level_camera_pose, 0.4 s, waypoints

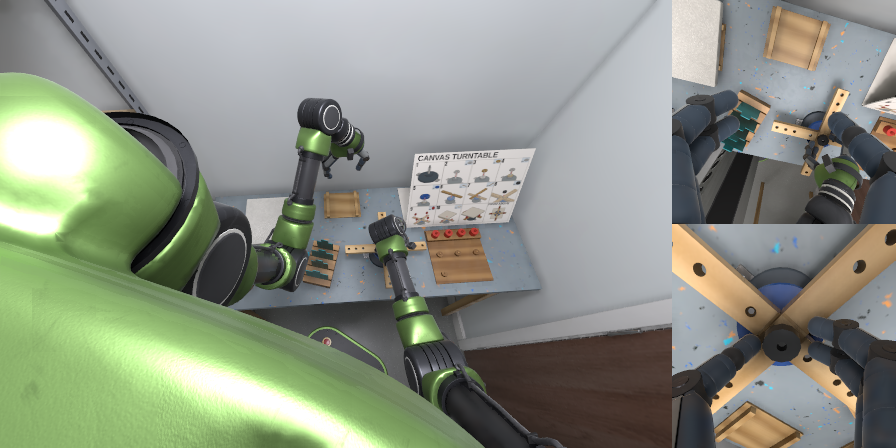R 179 889 373, 0 100 -2, -62 -1 -78, 38, tips 0 -28 145, 12 28 146, -12 27 147. L 23 644 517, -4 100 9, 98 2 22, 74, tips 0 46 145, 12 -45 147, -12 -45 147. Base. Camera 979, 0 89 46, 100 0 0
R545722343500600498438499422038t500500500i500500500m500500500 L506661379496600509598502522074t500500500i500500500m500500500 B500500500

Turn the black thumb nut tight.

R545722344500600500465500406039 L506661379495599509598503522074
